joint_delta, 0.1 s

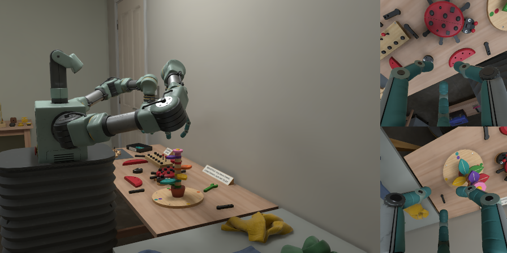R joints 105 46 -70 111 -132 152 150, 413 -232 305, 0 0 -100, 79 62 0, 52, tips 0 -34 146, 30 17 146, -30 17 147. L joints 113 40 -95 107 -109 116 -60, 453 184 246, -1 0 -100, 2 -100 0, 43, tips 0 29 146, 25 -15 146, -25 -14 146. Torso joints 314. Base. Camera -66 -1413 549, 42 89 -17, 91 -42 1

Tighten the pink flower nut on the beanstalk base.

done
